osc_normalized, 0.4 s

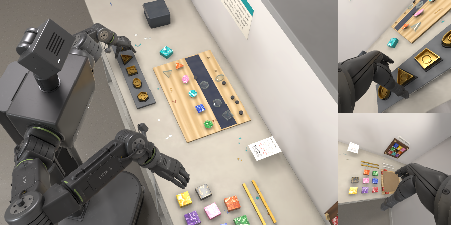R 473 -165 449, 0 0 -100, 100 0 0, 81, tips 13 -10 103, 18 89 104, 3 90 105, -11 90 102, -24 88 86. L 71 552 54, 1 0 -100, -82 -57 0, 59, tips 12 11 103, 13 -86 105, 5 -36 62, -8 -34 55, -18 -33 50. Base. Camera 598 -602 1531, -14 51 -85, 97 24 -2

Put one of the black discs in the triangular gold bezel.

[0.000, 0.000, 0.000, 0.000, 0.000, 0.000, -1.00, 0.000, 0.000, 0.000, 0.000, 0.000, 0.000, 0.000, 0.000, 0.000, 0.000, 0.000, 0.000, 0.000, 0.000, 0.000, 0.192, -0.019, -0.002, 0.000, 0.001, 0.066, -0.09, 0.000, -0.078, -0.020, 0.002, 0.084, -0.029, 0.000, 0.000, 0.000, 0.000, 0.000, 0.000, 0.000, 0.000, 0.000, 0.000, 0.000, 0.000]
